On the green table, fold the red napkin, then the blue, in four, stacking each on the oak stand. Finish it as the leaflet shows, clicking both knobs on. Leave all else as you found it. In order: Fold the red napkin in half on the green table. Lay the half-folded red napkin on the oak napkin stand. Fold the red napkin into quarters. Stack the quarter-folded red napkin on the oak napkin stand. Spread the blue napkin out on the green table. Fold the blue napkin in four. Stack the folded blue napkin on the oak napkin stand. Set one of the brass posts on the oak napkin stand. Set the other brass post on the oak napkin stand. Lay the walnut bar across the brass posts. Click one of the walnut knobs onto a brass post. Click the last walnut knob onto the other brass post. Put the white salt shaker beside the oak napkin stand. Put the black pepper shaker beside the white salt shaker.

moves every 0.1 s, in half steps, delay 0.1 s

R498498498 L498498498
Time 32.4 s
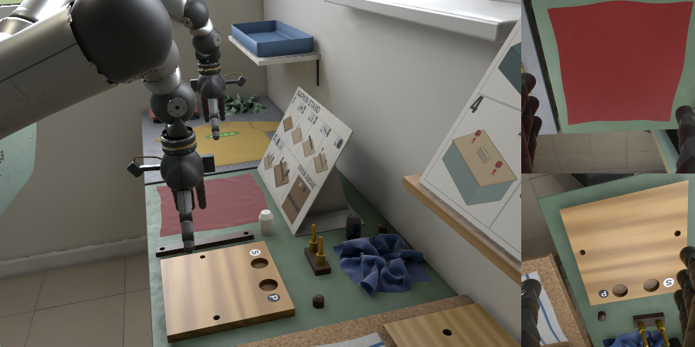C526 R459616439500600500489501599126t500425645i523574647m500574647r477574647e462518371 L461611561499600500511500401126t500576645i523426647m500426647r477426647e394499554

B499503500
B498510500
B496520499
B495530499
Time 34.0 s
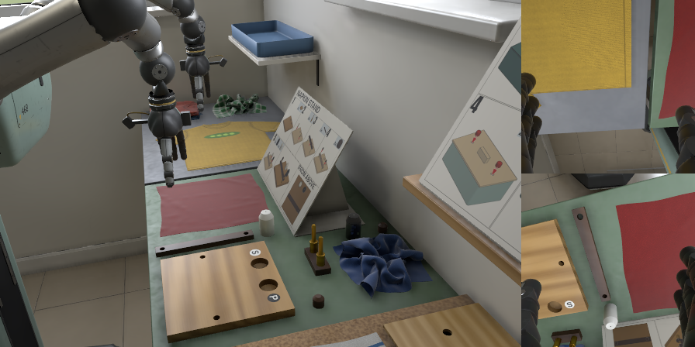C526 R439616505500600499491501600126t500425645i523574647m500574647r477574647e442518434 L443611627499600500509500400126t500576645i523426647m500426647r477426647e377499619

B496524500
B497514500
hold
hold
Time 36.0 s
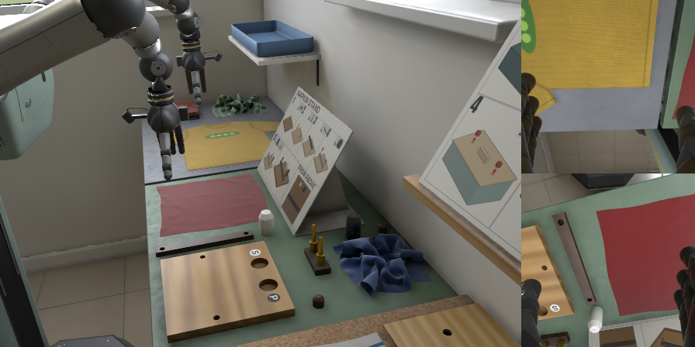C526 R437616513500600499491501600126t500425645i523574647m500574647r477574647e438518445 L439610639502600499515498401126t500576645i523426647m500426647r477426647e371500632

L481494523497486494500
L477494523495486493500
L475496521493484493500
L475500521493484493500e466512515
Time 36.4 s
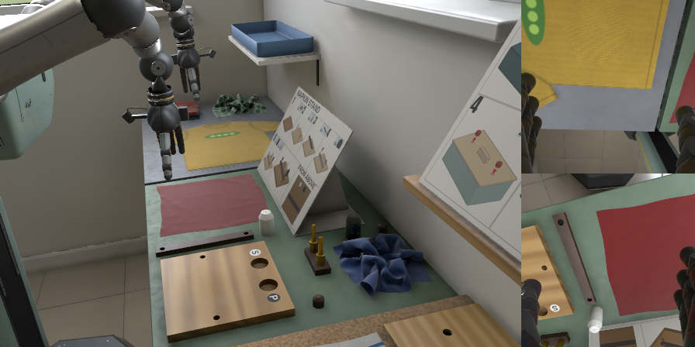C526 R437616513500600499491501600126t500425645i523574647m500574647r477574647e438518445 L435609644506600495525494403126t500576645i523426647m500426647r477426647e363502636

L472504520491482495500e466516515
L472506516489482493500
L473510512489482493500
L476516505487482494500
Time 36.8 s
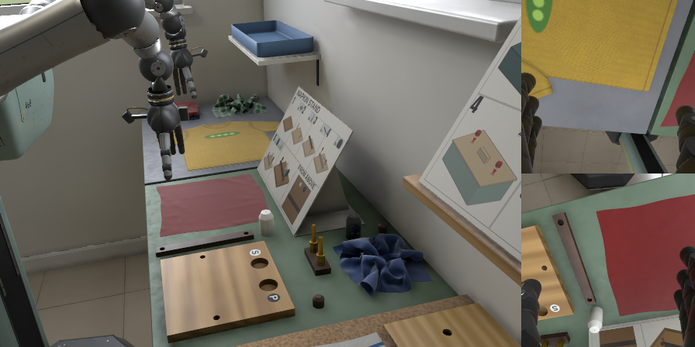C526 R437616513500600499491501600126t500425645i523574647m500574647r477574647e438518445 L430610648512599489537485408126t500576645i523426647m500426647r477426647e354506640

L478522499485482494500e461544525
L481526492483482492500e459554526
L488528485481484492500e465556523
L493532475481486494500e473560522
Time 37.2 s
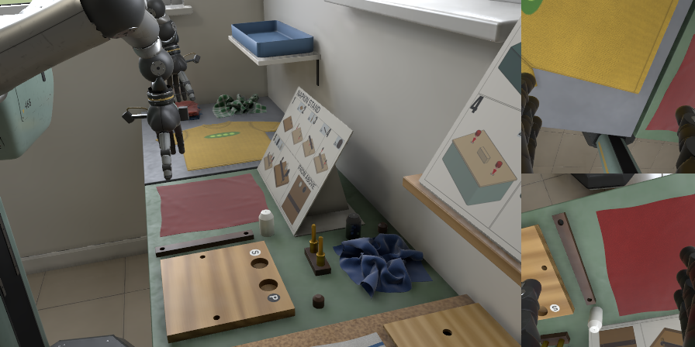C526 R437616514500600499491501600126t500425645i523574647m500574647r477574647e438518445 L426616648520596479548472417126t500576645i523426647m500426647r477426647e344515644

L498532466481488494500e479564521
L504534457479490495500e484564518
L514534450477492495500e494566517
L520534439477494495500e502572516
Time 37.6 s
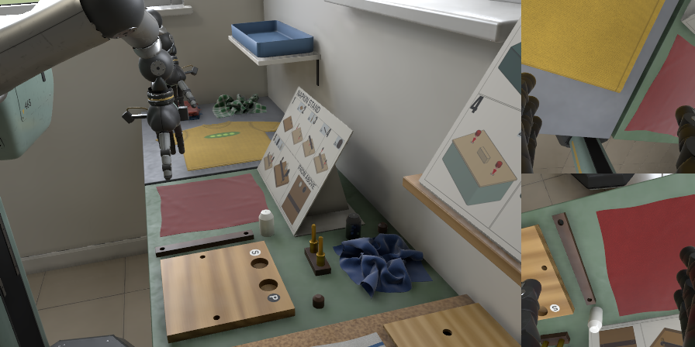C526 R437616513500600499491501600126t500425645i523574647m500574647r477574647e438518445 L427623640526591467553458427126t500576645i523426647m500426647r477426647e338527649

L527530430477498495500e508572515
L530524423479500497500e521570509
L536520419480504499500e532566510
L539514410481506496500e541562505
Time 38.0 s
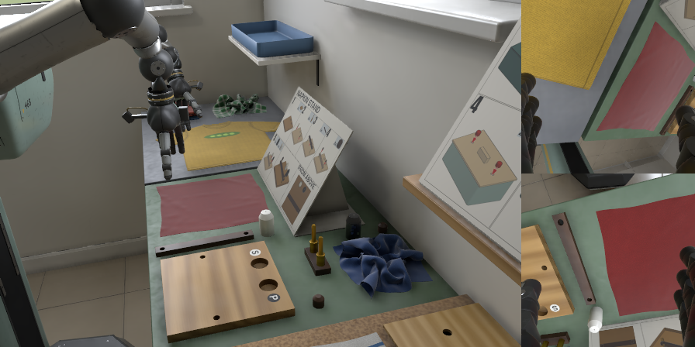C526 R437616514500600499491501600126t500425645i523574647m500574647r477574647e438518445 L433630625528583452553445436126t500576645i523426647m500426647r477426647e340542651

L540508408484508498500
L542500404486510498500
L533504401486512502500e558540498
L529500399490514503500e568528495
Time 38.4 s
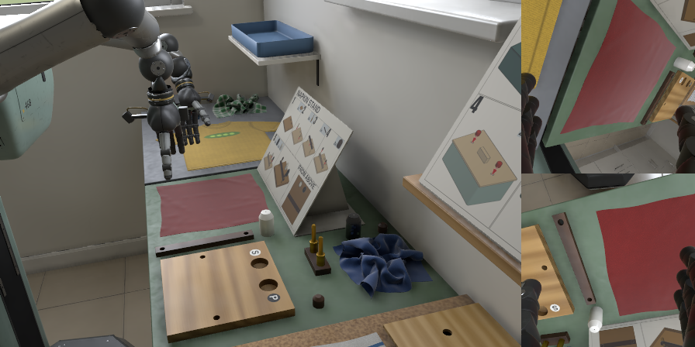C526 R437616513500600499491501600126t500425645i523574647m500574647r477574647e438518445 L442632604525576441548437440126t500576645i523426647m500426647r477426647e349554652

L531492395495516505500e577524490
L523490400499516506500e579516488
L518488409501516504500e573500486
L516486419504516503500e570490483
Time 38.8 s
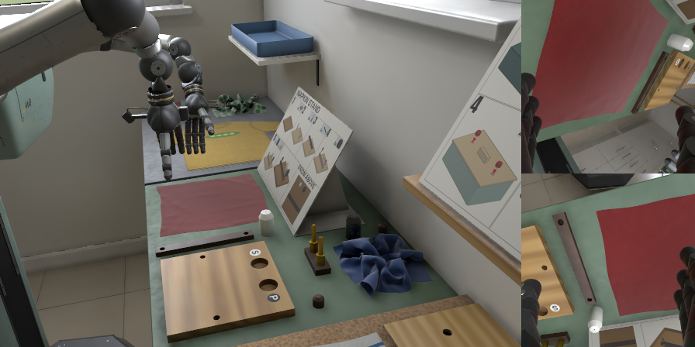C526 R437616513500600499491501600126t500425645i523574647m500574647r477574647e438518445 L448631583515575436544437436126t500576645i523426647m500426647r477426647e364559650

L511484428506516503500e574486482
L506486435511516505500e574480478
L501488443515516504500e570472477
L496490456519516504500e561464472
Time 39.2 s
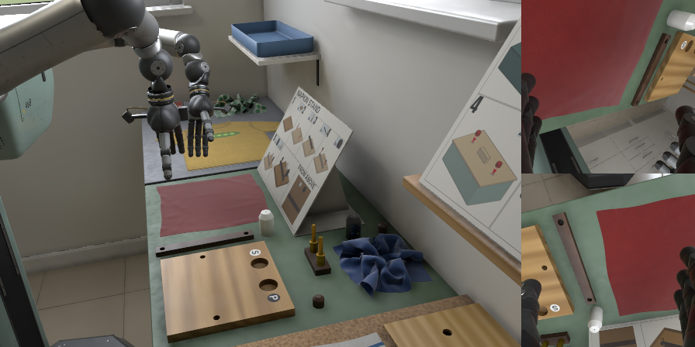C526 R437616514500600499491501600126t500425645i523574647m500574647r477574647e438518445 L450629568505579439538442428126t500576645i523426647m500426647r477426647e379556646

L494490467523514503500e559458472
L493492477525512503500e555454471
L492492487525512503500e550454467
L495488495526510501500e544450468
